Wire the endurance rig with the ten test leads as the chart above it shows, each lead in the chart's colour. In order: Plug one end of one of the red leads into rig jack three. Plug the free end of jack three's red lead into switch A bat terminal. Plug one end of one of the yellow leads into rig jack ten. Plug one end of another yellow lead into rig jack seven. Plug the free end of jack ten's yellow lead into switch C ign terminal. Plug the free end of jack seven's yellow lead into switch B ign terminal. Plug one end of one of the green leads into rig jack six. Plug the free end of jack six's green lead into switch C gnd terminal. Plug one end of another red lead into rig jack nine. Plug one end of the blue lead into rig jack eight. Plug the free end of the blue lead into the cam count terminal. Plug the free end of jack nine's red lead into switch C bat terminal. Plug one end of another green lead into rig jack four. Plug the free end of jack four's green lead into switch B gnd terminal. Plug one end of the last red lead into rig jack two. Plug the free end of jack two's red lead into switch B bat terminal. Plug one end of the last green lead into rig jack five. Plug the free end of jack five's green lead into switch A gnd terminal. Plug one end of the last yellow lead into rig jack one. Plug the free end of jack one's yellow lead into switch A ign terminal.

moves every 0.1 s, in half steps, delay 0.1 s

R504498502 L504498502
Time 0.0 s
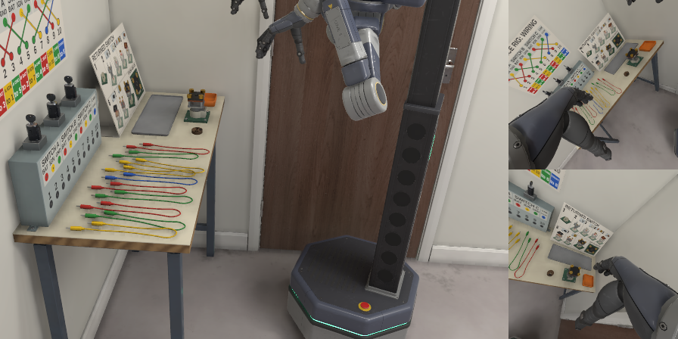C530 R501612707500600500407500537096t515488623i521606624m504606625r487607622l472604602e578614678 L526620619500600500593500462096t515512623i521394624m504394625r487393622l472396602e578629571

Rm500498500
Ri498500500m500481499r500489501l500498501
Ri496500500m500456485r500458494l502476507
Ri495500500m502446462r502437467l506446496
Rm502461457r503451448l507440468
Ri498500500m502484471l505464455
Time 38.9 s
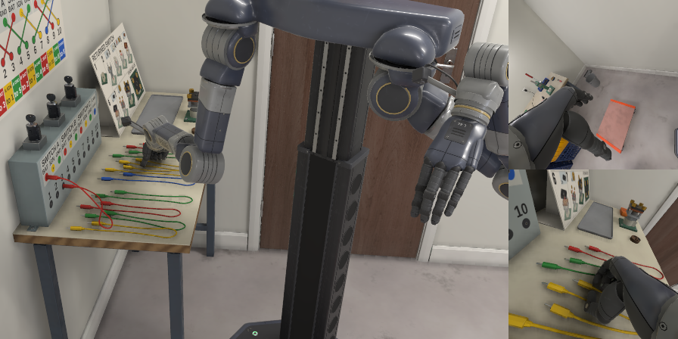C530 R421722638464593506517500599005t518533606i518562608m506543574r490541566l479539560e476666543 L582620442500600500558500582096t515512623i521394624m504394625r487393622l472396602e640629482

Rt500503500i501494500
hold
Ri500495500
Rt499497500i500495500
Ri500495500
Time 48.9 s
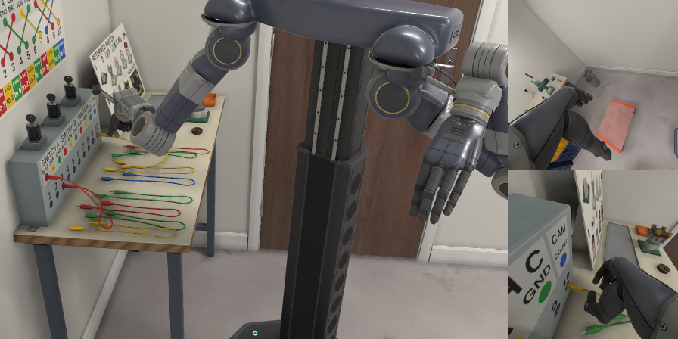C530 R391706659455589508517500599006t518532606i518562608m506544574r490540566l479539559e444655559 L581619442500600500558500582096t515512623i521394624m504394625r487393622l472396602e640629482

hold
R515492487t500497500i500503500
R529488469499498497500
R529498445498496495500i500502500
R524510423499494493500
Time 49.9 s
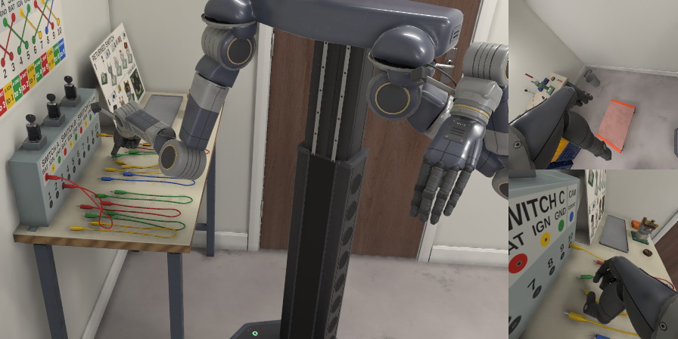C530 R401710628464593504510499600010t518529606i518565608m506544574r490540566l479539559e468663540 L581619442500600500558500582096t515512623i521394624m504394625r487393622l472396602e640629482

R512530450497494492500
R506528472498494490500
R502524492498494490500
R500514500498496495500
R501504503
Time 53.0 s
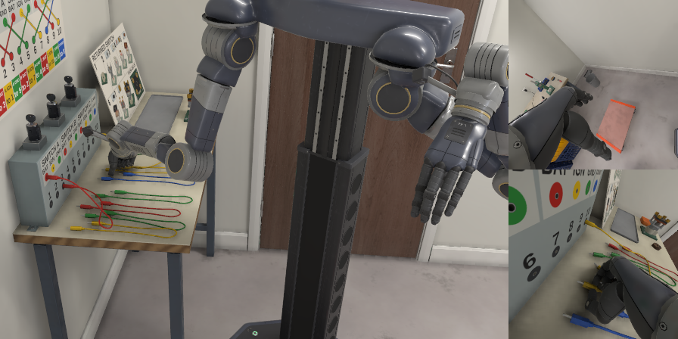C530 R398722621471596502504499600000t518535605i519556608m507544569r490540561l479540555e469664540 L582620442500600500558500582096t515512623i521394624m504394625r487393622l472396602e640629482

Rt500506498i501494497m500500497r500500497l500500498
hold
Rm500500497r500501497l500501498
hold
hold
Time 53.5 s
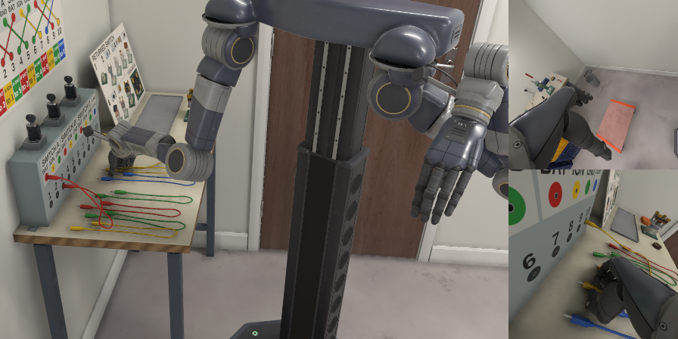C530 R398722621471596501504500600000t518535606i519556608m507544565r490541557l478541552e469664540 L582620442500600500558500582096t515512623i521394624m504394625r487393622l472396602e640629482

Rt501505498m500501498r500501499l500501499
hold
hold
R500494500498502504500t501509496i502491495r500502499
R499478502500506509500t501510496i502490495
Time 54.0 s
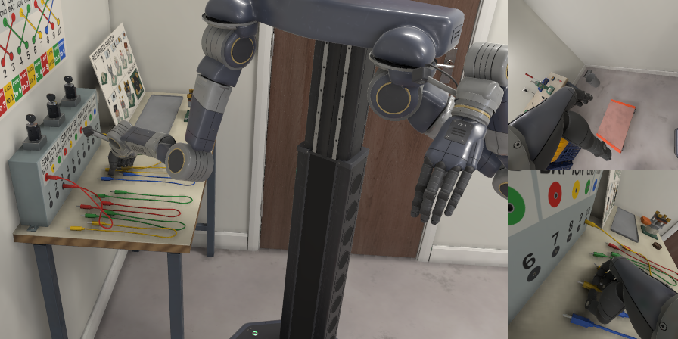C530 R398721621470595501504500600001t518535606i520556608m507545563r490542556l478542551e469664540 L582619442500600500558500582096t515512623i521394624m504394625r487393622l472396602e640629482

R490458507502508514500t501509496i501491495
R481448509501510516500t501506497i499494497
R467462509501512518500t501505498i498495498
R458484509502512519500
R466498507502510519500
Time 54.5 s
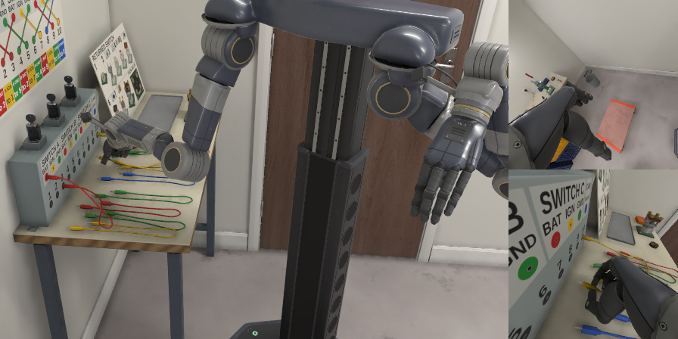C530 R391712623456590506514500599001t518535606i519556608m507545563r490543556l478542551e465661537 L582619442500600500558500582096t515512623i521394624m504394625r487393622l472396602e640629482

R479500503501510516500i501495497
hold
hold
hold
hold
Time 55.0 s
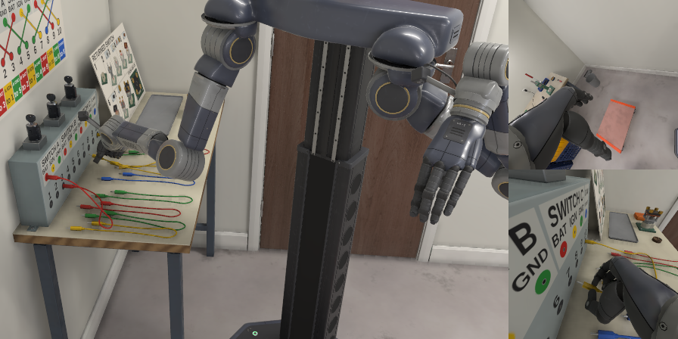C530 R388712623450586509518500598001t518535606i519556608m507545563r490543556l478542551e464661537 L581619442500600500558500582096t515512623i521394624m504394625r487393622l472396602e640629482

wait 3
R501502503
hold
R501500503
hold
hold
R493500506499492493500
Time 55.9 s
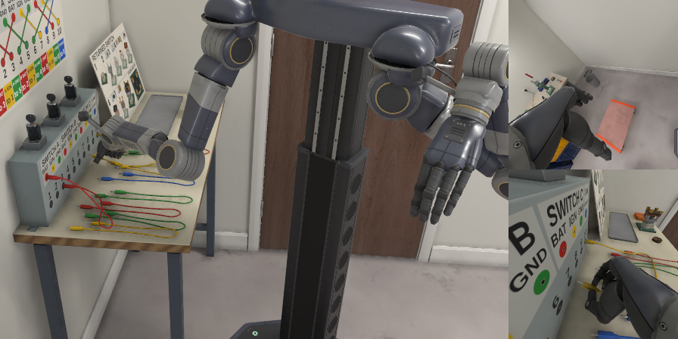C530 R388712623450586509518500598001t518535606i519556608m507545563r490543556l478542551e464661537 L581619442500600500558500582096t515512623i521394624m504394625r487393622l472396602e640629482

R487498509498484486500
R486498507499488488500
R489500504
R490500502
R488498501
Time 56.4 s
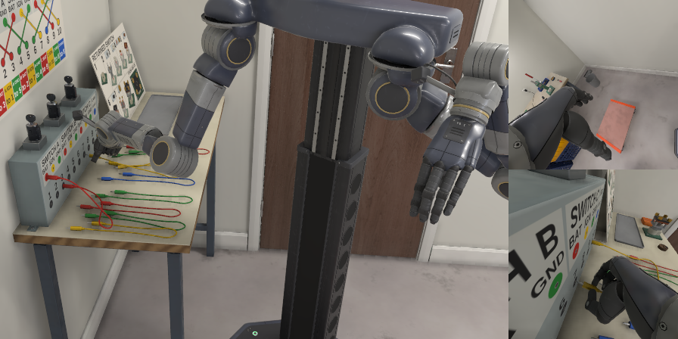C530 R385712624456590505511500599001t518535606i519556608m507545563r490543556l478542551e459660539 L581619442500600500558500582096t515512623i521394624m504394625r487393622l472396602e640629482

R493496501
R495494502
R495492502t501506497i501494496
R495492502t502507497i502493496
R496494500t502509496i502492495
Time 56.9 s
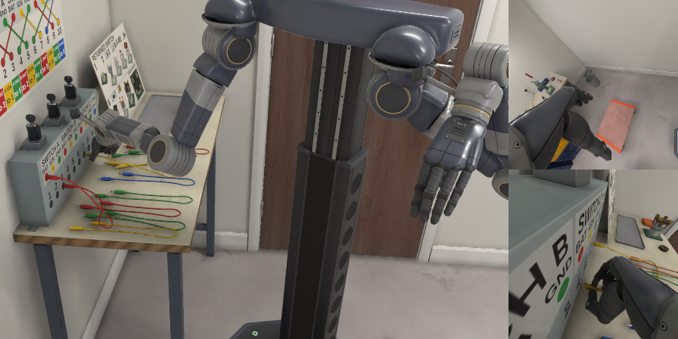C530 R383711624457590505511500599001t517535606i519556608m507545563r490543556l478542551e458659539 L582619442500600500558500582096t515512623i521394624m504394625r487393622l472396602e640629482

Rt503510496i502491495
Rt502511495i501490494
R497498501t503511494i501489493
Rt503512494
R497498501i502488492
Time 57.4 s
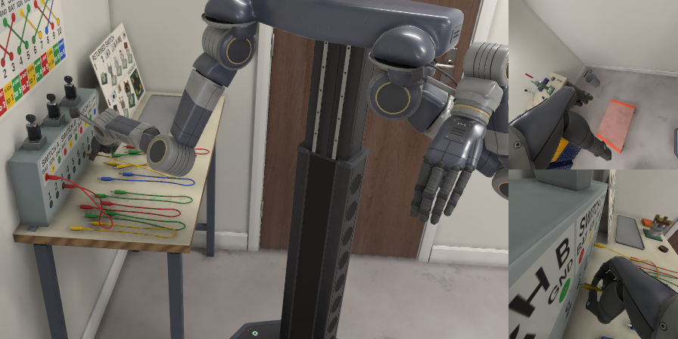C530 R383710624457590505511500599001t517535606i519556608m507545563r490543556l478542551e458659539 L582619442500600500558500582096t515512623i521394624m504394625r487393622l472396602e640629482

R494498499i502488492
R492498498
R487498499
R487498500
R487498500
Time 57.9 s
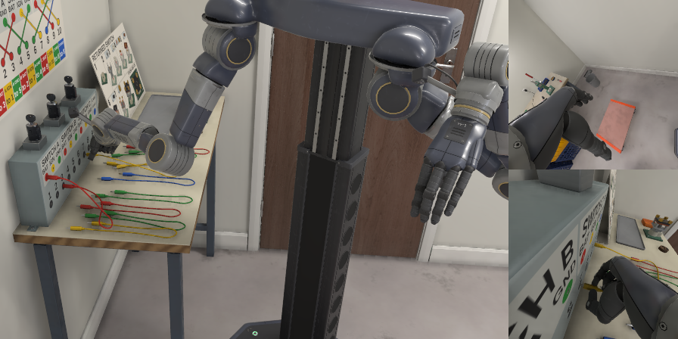C530 R382710624457590505511500599001t517535606i519556608m507545563r490543556l478542551e457658539 L582619442500600500558500582096t515512623i521394624m504394625r487393622l472396602e640629482

R488500501
hold
hold
hold
R499502502500500500500
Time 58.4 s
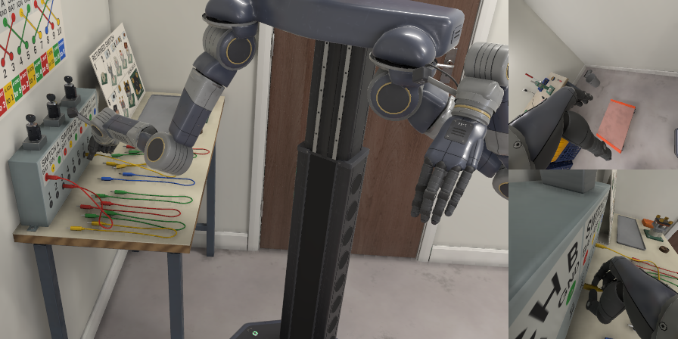C530 R382710624457590505511500599001t516535606i519556608m507545563r490543556l478542551e456658540 L582619442500600500558500582096t515512623i521394624m504394625r487393622l472396602e640629482

hold
hold
hold
hold
R501500503
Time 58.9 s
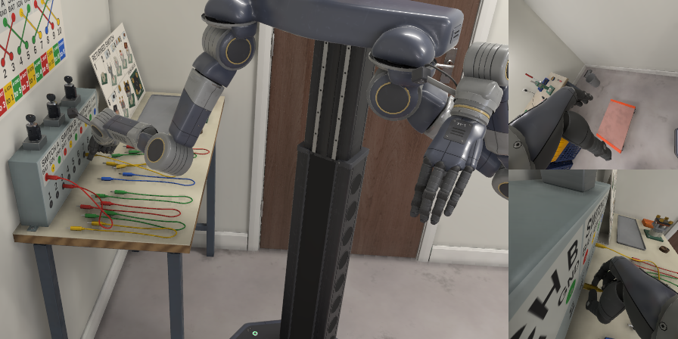C530 R382710624457590505511500599001t517535606i519556608m507545563r490543556l478542551e457658540 L582619442500600500558500582096t515512623i521394624m504394625r487393622l472396602e640629482

hold
hold
hold
R499500502t503510495i502490494
R497500503t501504498i501496498
R493498501t500499500i500501500
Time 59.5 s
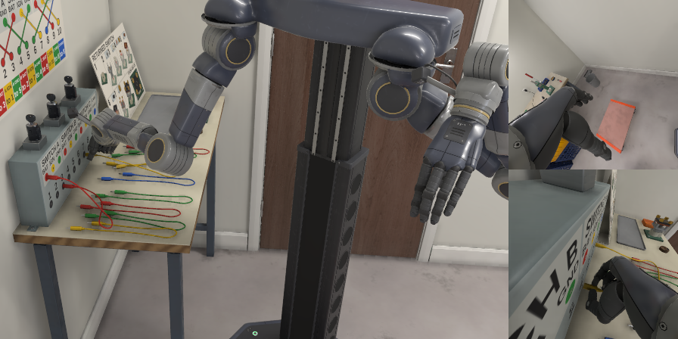C530 R382710624457590505511500599001t517535606i519556608m507545563r490543556l478542551e457658540 L582619442500600500558500582096t515512623i521394624m504394625r487393622l472396602e640629482

Rt500498500i500502500
Rt500496500i499503499
Rt500495500i499504500
Rt500498500i499505500m500499502r500499502l500499501
Rt501501500m500499506r500498504l501498503
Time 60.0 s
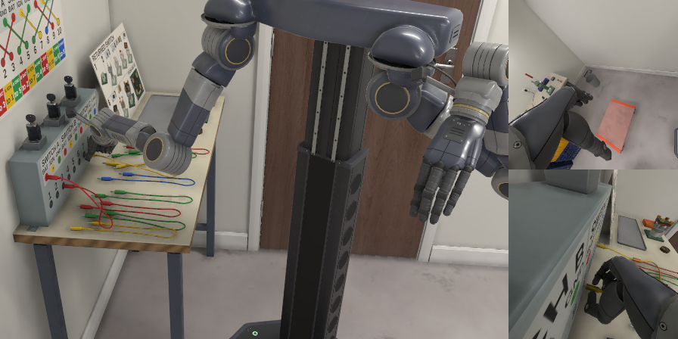C530 R381710624457590505511500599008t517530606i518561608m507545563r490543556l478542551e456658540 L581619442500600500558500582096t515512623i521394624m504394625r487393622l472396602e640629482

R502500501500498500500i500502500m500498507r500497505l501497504
R505500502500496500500m500499507r500499506l501499505
R510502502500496500500m500500505
R517504501498494499500m500501504r500500504l500500503
R519504502498494499500
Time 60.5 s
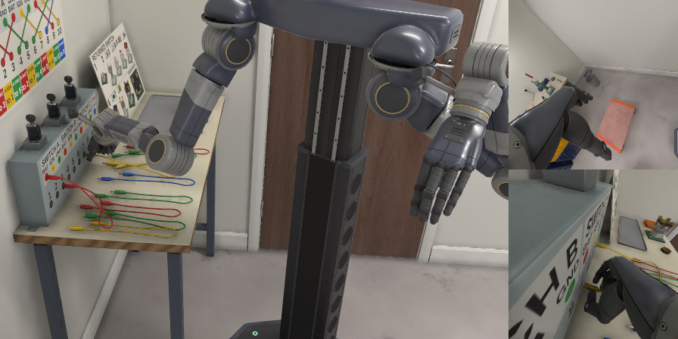C530 R383711624457590503508500600007t517531606i518563608m507543573r490541564l479539558e458659540 L581619442500600500558500582096t515512623i521394624m504394625r487393622l472396602e640629482

R516502503501494498500l500500502
R511500501501494498500
R508500502
Rr500500501
hold
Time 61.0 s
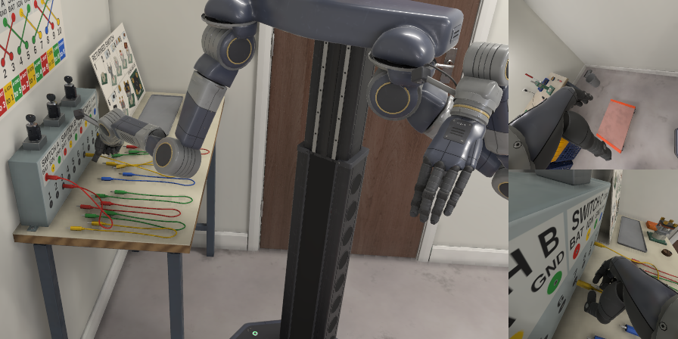C530 R386711624458591502504500600007t517531606i518563608m507544574r490540566l479539560e462661540 L581619442500600500558500582096t515512623i521394624m504394625r487393622l472396602e640629482

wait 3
R500500500
hold
R500500500
hold
hold
Rt500503500i500496500
Rt500505500i500495500
Ri501495500
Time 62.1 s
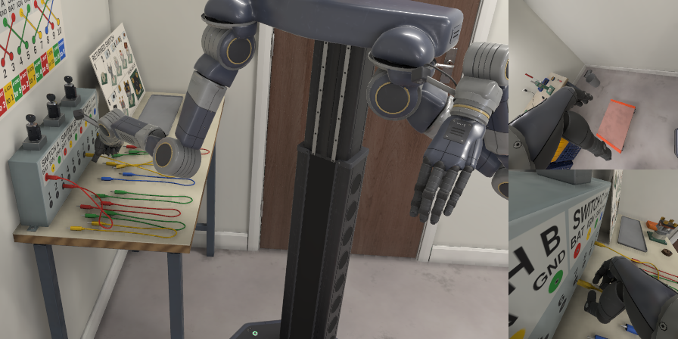C530 R385711624458591502504500600003t517534606i518560608m507544574r490540566l479539560e461661540 L581619442500600500558500582096t515512623i521394624m504394625r487393622l472396602e640629482

Ri501495499
Ri501495500
Rt500501500i500495500
Rt500499499i500499499
Rt501504497i501496496m500500498r500500497l500500498
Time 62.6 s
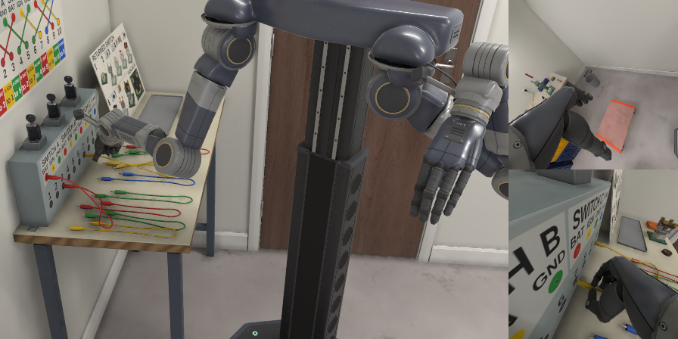C530 R386711624458591502504500600000t517535607i519555609m507544574r490540566l479539560e461661540 L581619442500600500558500582096t515512623i521394624m504394625r487393622l472396602e640629482

Rt501509495i502492494m500500497l501500497
Rt501509495m500500497r500500497
Rt501510495i502490495m500500497r500500497l501501497
Rm500500497
Rm500500497r500500497l500500498
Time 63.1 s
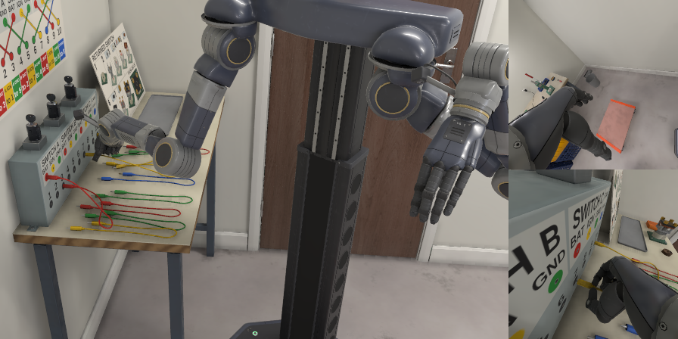C530 R386711624458591502504500600000t517537606i519553607m507544569r491540561l479540555e461661540 L581619442500600500558500582096t515512623i521394624m504394625r487393622l472396602e640629482

Rt501510495i502490494m500500497r499500497l500500498
Rt501507497i501493496m500500497l500500498
Rt501504499i501495498m500500497r500501497l500501498
R496500500499506502500m500500497l500501498
R491500500498512504500
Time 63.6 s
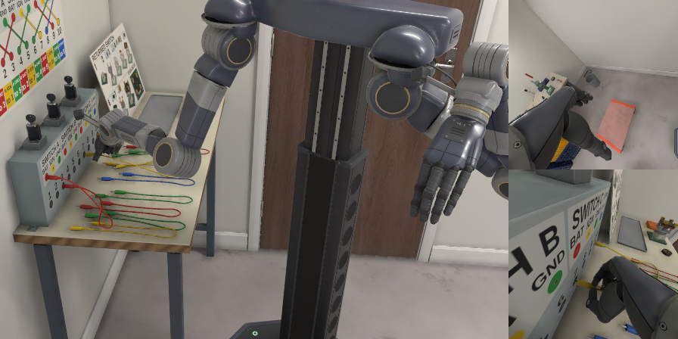C530 R386711624457590503506500600000t517537606i519554608m507544564r490541557l479541552e461661540 L581619442500600500558500582096t515512623i521394624m504394625r487393622l472396602e640629482

R486500498501510503500t501506497i501494496m500501498r499501499l500501499
R481498498t502507497i501492496
R477498498t503508496i502491495r500501499
R475500497t504509496i502490495r500502499
R476498495499498502500t503510495i500489493
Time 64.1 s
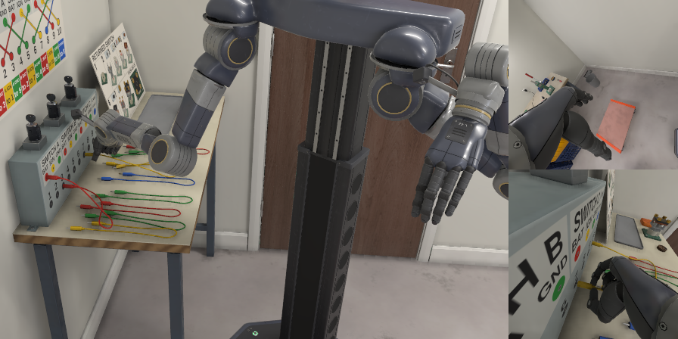C530 R385711625457590505512500599000t516537606i523553608m507545563r490542556l478542551e458659540 L582619442500600500558500582096t515512623i521394624m504394625r487393622l472396602e640629482

hold
R493500497
R505500498
R507498499
hold
